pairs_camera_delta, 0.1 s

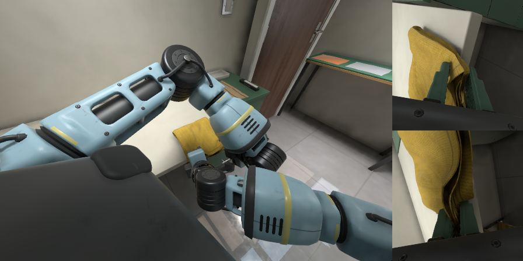R -8 95 502, -21 -18 96, 30 92 24, 8. L 112 54 541, -36 -11 93, 29 93 22, 23. Base. Head 42 45. Camera 438, 0 -71 -71

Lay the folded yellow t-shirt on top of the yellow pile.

R: position x=+0 y=+0 z=+0 rotation rx=-0.2 ry=+0.1 rz=-0.1 grip=-3 | L: position x=+0 y=+1 z=+0 rotation rx=+0.0 ry=+0.2 rz=-0.2
